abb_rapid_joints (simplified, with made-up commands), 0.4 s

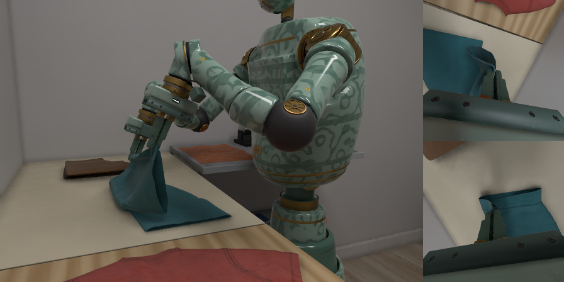R joints 48 15 -46 100 164 123 88, 534 -87 896, 38 5 -92, -91 -14 -38, 4. L joints 56 40 -43 122 100 -141 28, 490 224 992, 41 6 -91, 89 18 41, 3. Torso joints 323. Base. Camera 542 966 1125, -24 -96 -17, -97 24 0
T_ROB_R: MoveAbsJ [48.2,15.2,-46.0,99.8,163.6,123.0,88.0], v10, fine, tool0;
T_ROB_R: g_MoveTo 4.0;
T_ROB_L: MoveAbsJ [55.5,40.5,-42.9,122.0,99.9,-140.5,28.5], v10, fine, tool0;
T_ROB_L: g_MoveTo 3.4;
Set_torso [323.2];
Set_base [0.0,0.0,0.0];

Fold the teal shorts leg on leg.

T_ROB_R: MoveAbsJ [48.2,15.4,-46.1,100.3,163.4,123.2,88.1], v20, fine, tool0;
T_ROB_R: g_MoveTo 0.0;
T_ROB_L: MoveAbsJ [55.7,40.7,-43.1,122.3,100.4,-140.8,29.0], v20, fine, tool0;
T_ROB_L: g_MoveTo 0.0;
Set_base [-9.7,-1.0,0.0];
